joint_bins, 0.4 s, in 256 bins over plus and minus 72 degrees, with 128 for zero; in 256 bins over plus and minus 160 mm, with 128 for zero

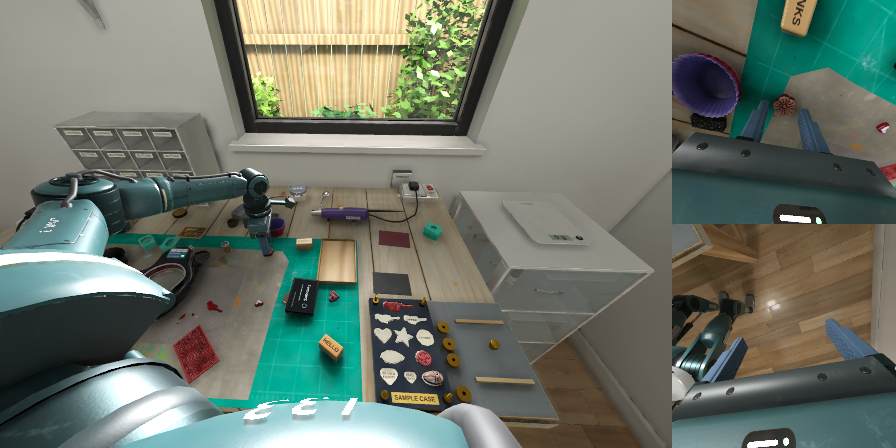R joints 108 106 -97 124 -88 103 0, 267 -460 213, -2 0 -100, 31 -95 -1, 110. L joints 70 66 -88 78 86 -74 -43, 465 463 35, -2 0 -100, -83 -56 2, 42. Torso joints 459. Base. Head 28 40. Camera 105 39 547, 68 36 -64, 46 -89 0

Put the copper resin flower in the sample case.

128 128 128 128 128 128 128 255 124 126 127 124 128 132 127 65 128 128 128 128 128 128
